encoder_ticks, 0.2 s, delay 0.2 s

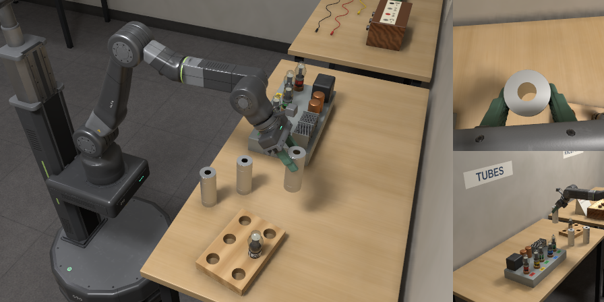R joints -3 35 54 -1 52 1, 771 -36 239, 63 2 -77, 3 -100 0, 47. Torso joints 296. Base. Camera 939 -892 1029, -30 69 -66, 92 39 -1
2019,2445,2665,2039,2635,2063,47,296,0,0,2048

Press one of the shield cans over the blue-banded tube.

1931,2380,2714,2041,2654,2060,38,296,0,0,2048
